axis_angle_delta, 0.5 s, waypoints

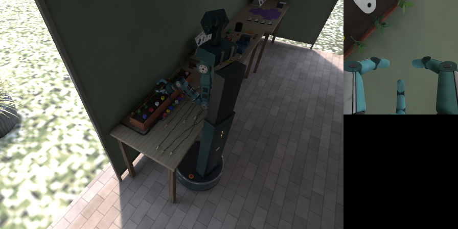R 433 175 1065, 81 54 -24, 5 34 94, 56, tips 0 -37 142, 32 18 142, -32 18 142. Base. Camera -680 911 2154, 53 -43 -73, -63 -77 -1

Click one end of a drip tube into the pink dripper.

position: -4.4 5.6 -1.8; rotation: -0.59 -0.27 0.76 33.2; gripper: 5.3; thumb: 0.0 0.3 -0.2; index: -0.1 -0.1 -0.1; middle: 0.1 -0.1 -0.1
base: 0.0 0.0 0.0
